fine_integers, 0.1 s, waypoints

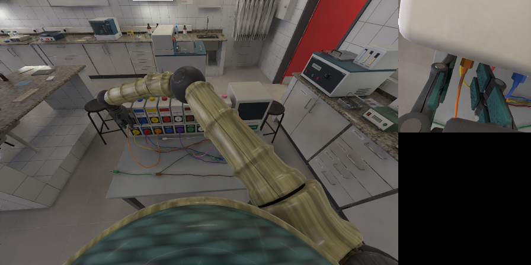R 781 411 176, 22 0 -98, 0 -100 0, 32. Camera 129 -5 778, 67 -5 -74, -7 -100 0
78062,41105,17614,31217,-27,3497,3234

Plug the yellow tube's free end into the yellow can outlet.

76059,41285,20592,31235,-22,3361,3230
